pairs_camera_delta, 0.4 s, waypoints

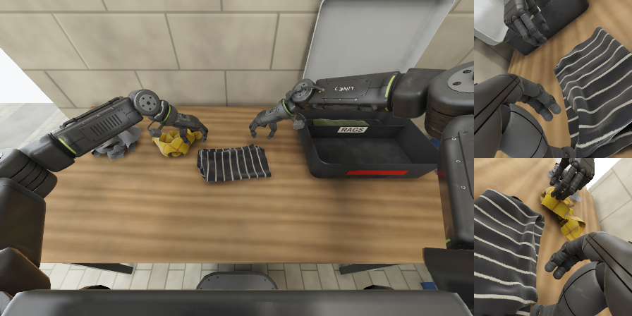R 90 -81 629, -6 60 80, -97 -21 9, 38, tips 12 14 104, 20 65 105, 6 65 105, -8 34 56, -18 33 50. L -146 -62 616, 5 60 80, -94 29 -15, 38, tips 12 -14 104, 20 -65 105, 6 -65 105, -8 -34 55, -18 -33 50. Base. Head 0 52. Camera 549, 0 -61 -79

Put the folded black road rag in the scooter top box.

R: position x=-103 y=+34 z=+42 rotation rx=-0.3 ry=-6.7 rz=-12.2 grip=+6 thumb thumb_x=+0 thumb_y=-4 thumb_z=+0 index index_x=+0 index_y=+2 index_z=+0 middle middle_x=+0 middle_y=+3 middle_z=+0 ring ring_x=+0 ring_y=+0 ring_z=+0 little little_x=+0 little_y=+0 little_z=+0 | L: position x=+113 y=+92 z=-4 rotation rx=-0.4 ry=+3.7 rz=+8.4 grip=+5 thumb thumb_x=+1 thumb_y=+3 thumb_z=+0 index index_x=+0 index_y=-2 index_z=+0 middle middle_x=+0 middle_y=-3 middle_z=+0 ring ring_x=+0 ring_y=+0 ring_z=+0 little little_x=+0 little_y=-1 little_z=+0
